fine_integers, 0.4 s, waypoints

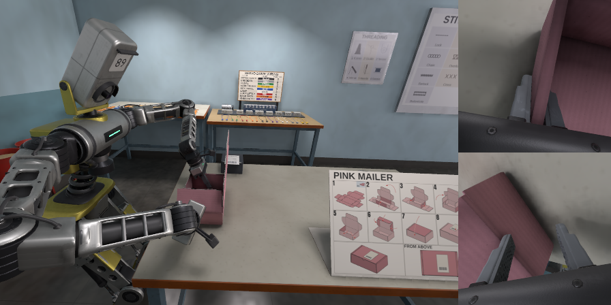R 433 -189 66, 1 72 -69, -35 -65 -68, 54. L 446 119 25, 46 -2 -89, -2 -100 1, 10. Base. Camera 533 -716 541, 0 92 -39, 100 1 4
43280,-18874,6621,-23030,4243,1617,5357,44564,11916,2489,30370,-209,7350,965,0,0,0

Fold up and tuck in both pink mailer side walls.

45088,-14001,8564,-23547,3925,1391,5379,44656,12160,1327,30436,-177,7661,898,15,-3,0
